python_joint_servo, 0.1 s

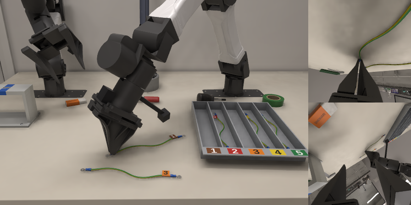R joints 12 -58 146 47 71 19, 213 -197 123, 59 46 -67, -18 88 45, 75. L joints 43 34 90 22 79 -15, 419 -59 14, 28 -52 -81, 88 48 0, 5. Camera 924 21 344, -92 1 -40, 1 100 0
right.servo_j([0.216, -1.020, 2.543, 0.826, 1.246, 0.334])
right.gripper.move(0.075)
left.servo_j([0.743, 0.590, 1.571, 0.376, 1.377, -0.266])
left.gripper.move(0.005)

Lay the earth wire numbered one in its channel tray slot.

left.servo_j([0.743, 0.589, 1.540, 0.448, 1.381, -0.266])
left.gripper.move(0.004)
